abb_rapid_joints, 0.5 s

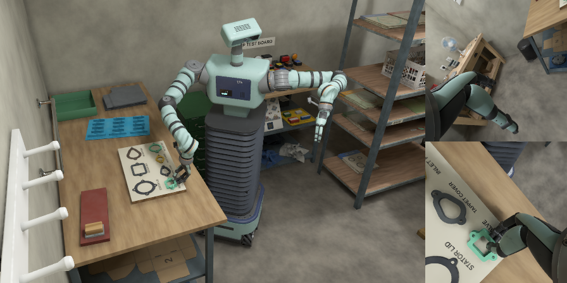R joints 84 27 -77 57 -136 97 70, 613 -144 38, 44 -59 -68, -44 51 -73, 6, tips 13 29 103, 19 48 105, 4 47 105. L joints -50 75 66 131 106 -74 39, 322 459 223, 0 0 -100, -100 0 0, 81, tips 13 10 103, 18 -89 104, 3 -89 105. Torso joints 214. Base. Camera 1857 388 1126, -81 -23 -54, -28 96 1
T_ROB_R: MoveAbsJ [83.6,27.2,-76.7,56.8,-136.3,97.3,69.7], vmax, fine, tool0;
T_ROB_R: g_MoveTo 6.2;
T_ROB_R: Set_thumb [12.6,28.9,103.4];
T_ROB_R: Set_index [18.7,48.1,105.5];
T_ROB_R: Set_middle [4.2,47.3,104.8];
T_ROB_L: MoveAbsJ [-49.8,74.8,66.0,130.9,106.0,-74.4,39.3], vmax, fine, tool0;
T_ROB_L: g_MoveTo 80.6;
T_ROB_L: Set_thumb [12.7,10.3,103.3];
T_ROB_L: Set_index [17.8,-89.0,104.3];
T_ROB_L: Set_middle [3.4,-89.5,105.3];
Set_torso [213.7];
Set_base [0.0,0.0,0.0];

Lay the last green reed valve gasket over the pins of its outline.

T_ROB_R: MoveAbsJ [85.6,28.1,-77.1,62.2,-136.5,100.5,72.8], vmax, fine, tool0;
T_ROB_R: g_MoveTo 13.4;
T_ROB_R: Set_thumb [12.6,26.9,104.4];
T_ROB_R: Set_index [17.7,51.1,105.5];
T_ROB_R: Set_middle [3.3,53.6,105.4];
T_ROB_L: MoveAbsJ [-49.8,74.8,66.1,130.9,106.0,-74.5,39.3], vmax, fine, tool0;
Set_base [-0.1,-0.1,0.0];
